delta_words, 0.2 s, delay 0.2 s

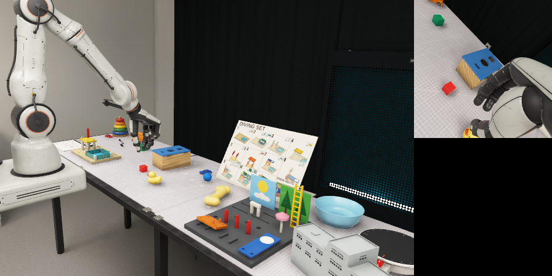R -278 422 1455, -1 100 2, 48 -2 88, 26, tips 21 43 177, 34 90 178, 8 90 178, -14 57 94, -30 55 84. Base. Camera 587, 1 25 97, 100 -3 0

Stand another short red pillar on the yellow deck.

R right 72 down 12 near 79 tipnear 1 cw 12 open 1t500500500r500500500l500500500 B500500500
